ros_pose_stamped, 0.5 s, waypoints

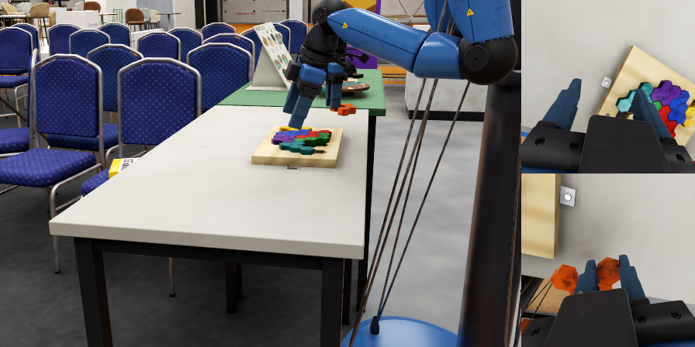R 318 -324 77, 0 -1 -100, 48 -88 0, 30. L 347 116 131, 35 -6 -94, 36 -91 19, 71. Base. Camera 108 1252 379, 25 -92 -31, -96 -26 -1
right_pose: {position: {x: 0.3181, y: -0.3243, z: 0.0770}, orientation: {x: 0.969, y: 0.247, z: -0.001, w: 0.002}}
right_gripper: {position: 0.0303}
left_pose: {position: {x: 0.3469, y: 0.1160, z: 0.1313}, orientation: {x: 0.964, y: 0.197, z: 0.168, w: 0.064}}
left_gripper: {position: 0.0710}
base: {forward: 0.0000, left: 0.0000, turn_left: 0.000}

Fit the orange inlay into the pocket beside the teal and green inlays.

right_pose: {position: {x: 0.3129, y: -0.2428, z: 0.0829}, orientation: {x: 0.840, y: 0.543, z: 0.000, w: 0.001}}
right_gripper: {position: 0.0001}
left_pose: {position: {x: 0.3671, y: 0.1991, z: 0.1343}, orientation: {x: 0.917, y: 0.317, z: 0.222, w: 0.090}}
left_gripper: {position: 0.0938}
base: {forward: 0.0000, left: -0.0001, turn_left: 0.000}
